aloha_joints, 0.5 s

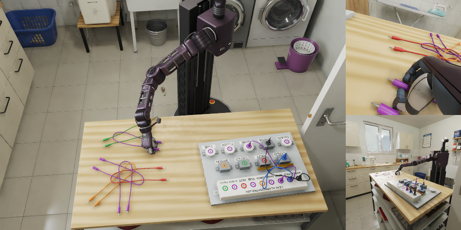R joints 142 120 -129 60 88 -47 4, 268 -693 -3, 36 24 -90, 55 -84 0, 8, tips 15 25 90, 15 54 91, 6 37 63, -8 34 56, -18 33 50. Torso joints 674. Base. Camera 989 -1192 1427, -46 40 -79, 68 73 -3
[2.482, 2.102, -2.248, 1.040, 1.541, -0.816, 0.077, 0.10, 0.015, 0.025, 0.090, 0.015, 0.054, 0.091, 0.006, 0.037, 0.063, -0.008, 0.034, 0.056, -0.018, 0.033, 0.050, 0.674, 0.000, 0.000, 0.000]

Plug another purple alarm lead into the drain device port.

[2.481, 2.106, -2.250, 1.042, 1.540, -0.815, 0.075, 0.02, 0.015, 0.029, 0.090, 0.015, 0.049, 0.092, 0.005, 0.037, 0.062, -0.008, 0.034, 0.056, -0.017, 0.033, 0.049, 0.673, 0.000, 0.000, 0.000]
